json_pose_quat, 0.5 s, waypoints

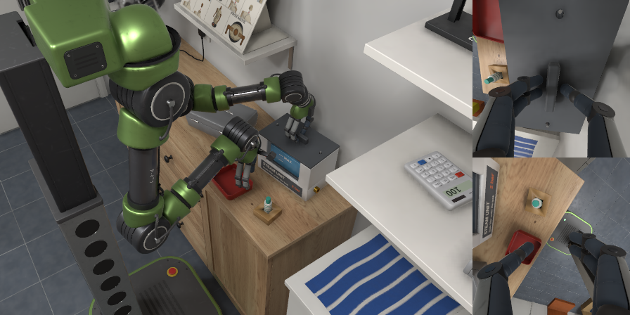R 370 -140 198, -4 -3 -100, -81 -59 5, 55, tips 0 -37 145, 12 36 147, -12 36 147. L 621 -75 196, -6 -1 -100, 98 16 -6, 27, tips 0 23 145, 12 -21 146, -12 -21 146. Base. Camera -162 -921 1232, 38 60 -71, 84 -55 -2
{"right": {"position": [0.370, -0.140, 0.198], "rotation": [0.022, 0.891, -0.453, -0.012], "gripper": 0.055, "thumb": [0.000, -0.037, 0.145], "index": [0.012, 0.036, 0.147], "middle": [-0.012, 0.036, 0.147]}, "left": {"position": [0.621, -0.075, 0.196], "rotation": [0.021, -0.647, -0.762, 0.024], "gripper": 0.027, "thumb": [0.000, 0.023, 0.145], "index": [0.012, -0.021, 0.146], "middle": [-0.012, -0.021, 0.146]}, "base": [0.000, 0.000, 0.000]}

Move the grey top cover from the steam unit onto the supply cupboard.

{"right": {"gripper": 0.056, "thumb": [0.000, -0.038, 0.145]}, "left": {"gripper": 0.012, "thumb": [0.000, 0.016, 0.145], "index": [0.012, -0.012, 0.146], "middle": [-0.012, -0.012, 0.146]}}
